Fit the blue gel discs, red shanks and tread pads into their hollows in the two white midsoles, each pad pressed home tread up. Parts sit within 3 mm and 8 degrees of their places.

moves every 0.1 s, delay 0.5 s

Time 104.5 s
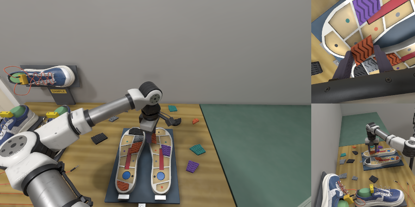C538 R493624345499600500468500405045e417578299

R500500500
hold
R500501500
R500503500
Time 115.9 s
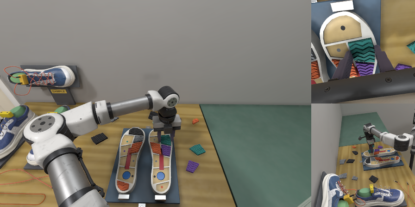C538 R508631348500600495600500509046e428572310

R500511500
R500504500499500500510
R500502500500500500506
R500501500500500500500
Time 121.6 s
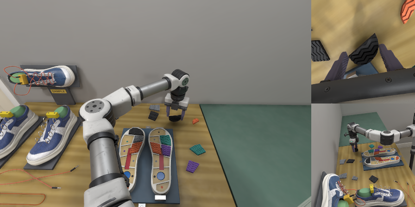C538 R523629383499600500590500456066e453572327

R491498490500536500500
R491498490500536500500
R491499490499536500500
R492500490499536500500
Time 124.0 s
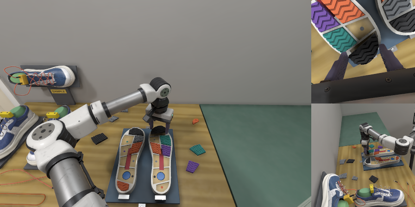C538 R501627359500600499408500540066e427579309

R500504500
R500503500
hold
R500501500
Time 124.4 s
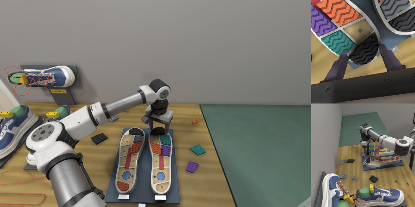C538 R501628358500600499410500543066e426579309

R500502500
hold
hold
R500501500500500500510
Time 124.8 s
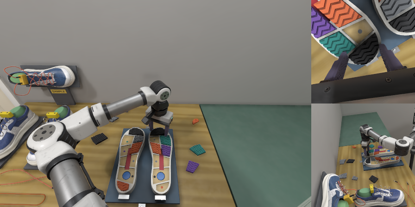C538 R501630358499600499410499544066e426580309

R500500500500500500506
hold
hold
hold
hold
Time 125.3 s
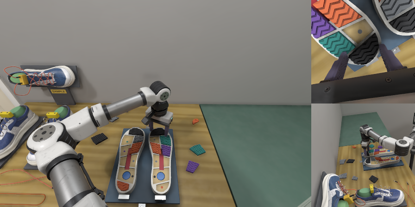C538 R501630358499600499410500544066e426580309

hold
R500497500
R500495500500500500496
R500496500
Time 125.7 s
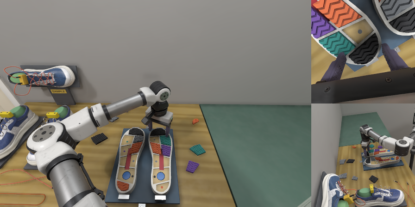C538 R501630358499600499410500544072e426580309

R500498500500500500480
R500500500
R500501500
R500503500
R500504500
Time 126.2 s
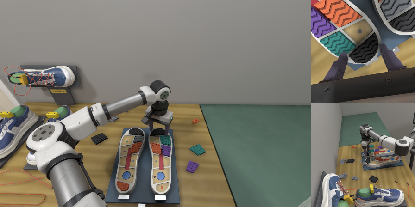C538 R501629358499600499410500544068e426580309

R500506500
R500507500
R500510500
R499514500
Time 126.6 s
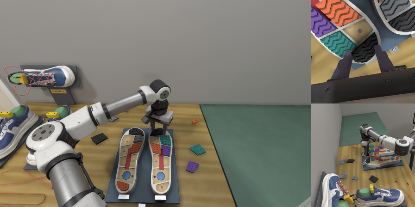C538 R501629358499600499410500544048e426579309

R499518500
R499520500
R499521500
hold
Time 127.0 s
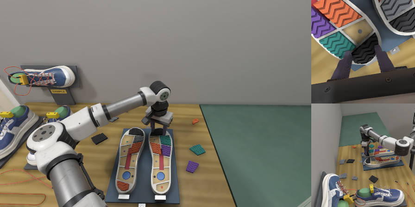C538 R501630359499600499410500544048e426580309

hold
R499515500
R499508502e501506501
R499498511500498500500
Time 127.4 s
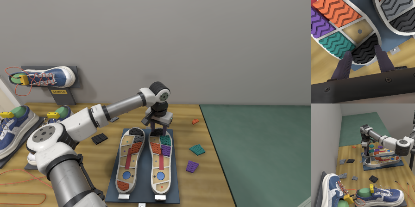C538 R501631359500600500410500544048e426581310

R499489525501496500500
R499486539503494499500
R498490549504492499540
R497496555504491498540
R497499556504491498540
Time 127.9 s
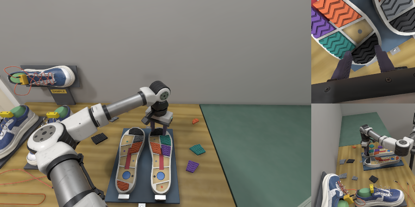C538 R501630359499600499410500544048e426580310

R497500555504491499540
R498502555504490500530
R498507554504491500500
R497511551505492499500
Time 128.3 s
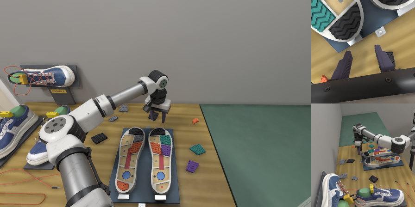C538 R500626377501600502406500534048e432578314

R497516541504493499500
R498519529503495500500
R500518516
R500513507501499500500
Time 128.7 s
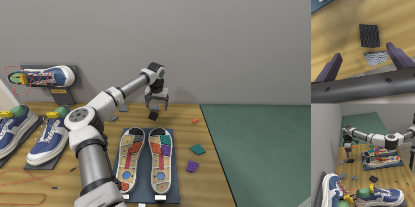C538 R499626401502600507402500520095e444577323

R500507502
hold
hold
hold
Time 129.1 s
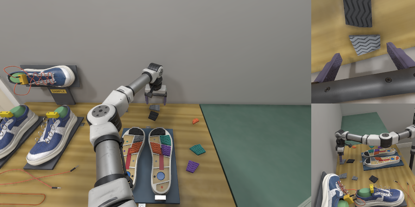C538 R498634416502599511401501512095e457579329

R500503500
R500507500501500501500
R500508500
R500507500
R500506500
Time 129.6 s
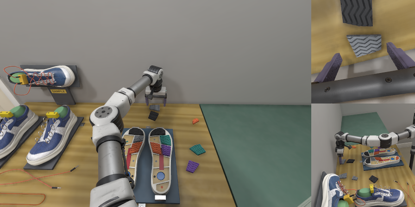C538 R499636417502599512401501511095e458581329

R500504500
hold
R501500500500500500460
R501500500500500500460
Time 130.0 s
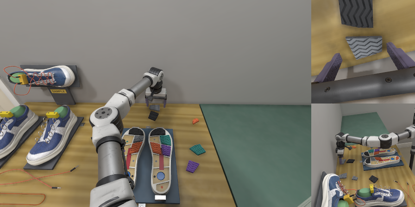C538 R499639417501599513401500511095e458582329

R500500500500500500460
hold
R500500500500500500471
hold
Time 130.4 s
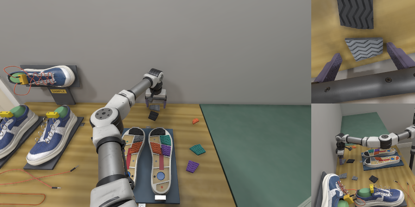C538 R498640417501599512401500511095e458583329

hold
hold
hold
hold
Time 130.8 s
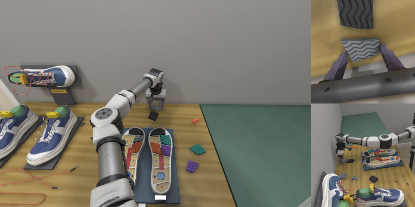C538 R499640417501599512401500511064e458582329

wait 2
R500494499500499499500
R500487497500496499500
R500478488500488500500
R501473477500479500500e482490493
R502475469500471500500
R502482464499466500500
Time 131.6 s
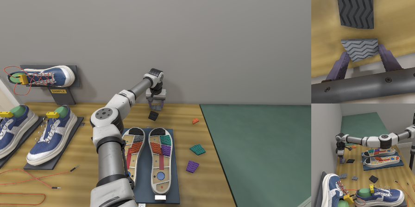C538 R499640417501599512401500511062e458582329

R502488462499464500500
R502491461500463500500
R502494461500463500500
R502495462499463500500
